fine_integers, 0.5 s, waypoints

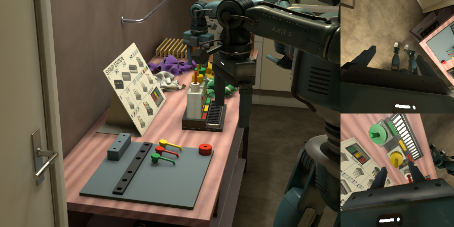R 136 -732 232, 0 0 -100, -65 76 0, 58. L 436 202 438, 0 0 -100, 0 -100 0, 110. Base. Camera 909 1178 884, -30 -87 -39, -95 33 0
13603,-73205,23178,-10853,29427,1,5844,43628,20163,43841,31414,2,6,11000,0,0,0

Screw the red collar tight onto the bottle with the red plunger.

16052,-64939,25754,-15597,27289,52,5845,43639,20191,43807,31412,7,2,11000,3,3,2
